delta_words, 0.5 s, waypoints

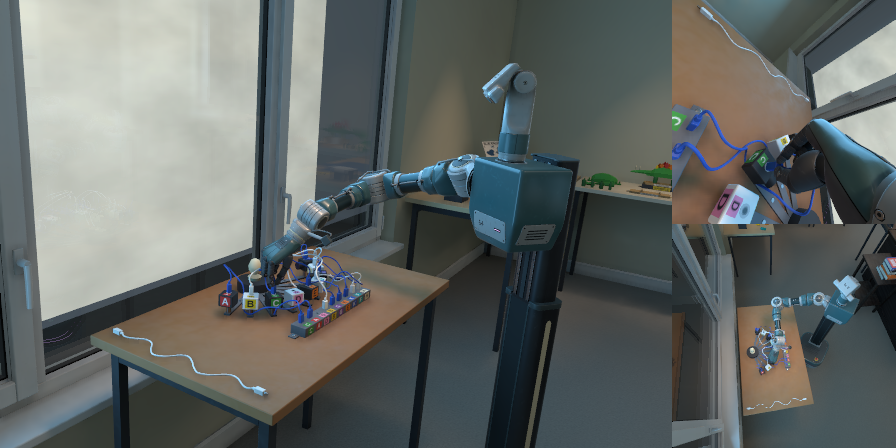R -137 611 1568, -14 98 16, -78 -1 -63, 0, tips 13 35 124, 16 53 125, 7 43 70, -10 41 63, -21 39 57. Base. Camera 714, 2 26 96, 100 -7 0

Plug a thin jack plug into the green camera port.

R left 1 down 2 away 1 tipaway 1 tipright 1 open 13t502490500i499515500m500500504r500500503l500500502 B500500499
